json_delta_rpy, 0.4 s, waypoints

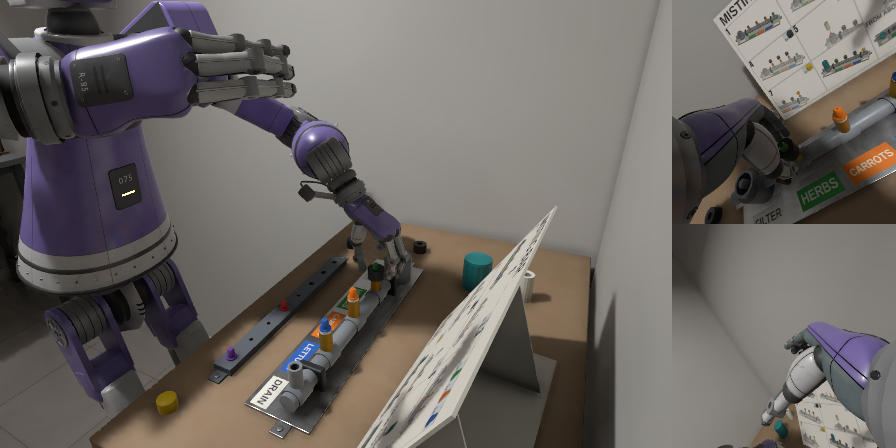R 415 -106 1316, 4 97 -24, 95 4 30, 96, tips 15 -12 123, 21 106 124, 4 106 125, -13 107 122. L 419 213 938, 0 -1 -100, -100 2 0, 42, tips 15 -18 124, 24 -76 125, 6 -76 125, -10 -40 66. Base. Camera 712 -427 1356, -46 78 -42, 87 49 -4

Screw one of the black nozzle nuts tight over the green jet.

{"right": {"position": {"x": -0.1, "y": -0.4, "z": -0.8}, "rotation": {"roll": -0.1, "pitch": 0.0, "yaw": -0.1}}, "left": {"position": {"x": -0.6, "y": 0.1, "z": -0.8}, "rotation": {"roll": 0.5, "pitch": -0.1, "yaw": 40.9}, "grip": 0.30, "thumb": {"thumb_x": 0.1, "thumb_y": -7.4, "thumb_z": 0.0}, "index": {"index_x": 0.0, "index_y": 8.7, "index_z": 0.0}, "middle": {"middle_x": 0.0, "middle_y": 6.9, "middle_z": 0.0}, "ring": {"ring_x": 0.0, "ring_y": -0.1, "ring_z": -0.4}}, "base": {"forward": -0.6, "left": 0.1, "turn_left": 0.0}}
